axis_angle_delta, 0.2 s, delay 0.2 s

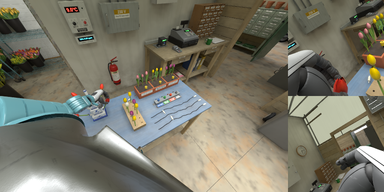R 435 -153 855, 57 79 -22, 81 -51 28, 96, tips 15 -12 123, 21 106 124, 4 106 125. L 282 489 262, 35 -5 -94, -76 -60 -25, 21, tips 15 -29 124, 21 -65 125, 4 -65 125. Base. Head 34 49. Camera 83 44 777, 55 37 -75, 56 -83 0

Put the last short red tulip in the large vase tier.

right position: 0.0 0.0 0.0
left position: -0.3 0.8 -1.5; rotation: 0.64 0.69 0.33 0.1; gripper: 1.7; thumb: 0.0 -0.3 0.0; index: 0.0 0.2 0.0; middle: 0.0 0.1 0.0
base: 0.0 0.0 0.0
